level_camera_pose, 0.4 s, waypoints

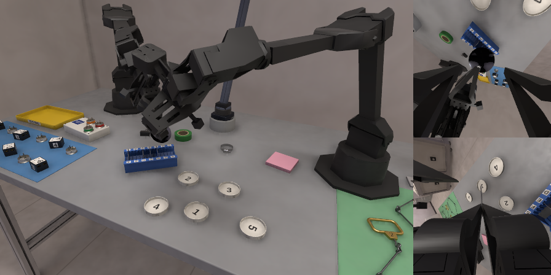R -108 235 531, 42 74 -52, -44 67 60, 0. L -85 218 485, -40 71 58, -59 28 -76, 66. Camera 407, 1 46 89, 100 -2 0
R473559383542574448456567560000 L479555371460571558441528424066

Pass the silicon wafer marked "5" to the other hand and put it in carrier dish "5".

L478555372459571558441528424062
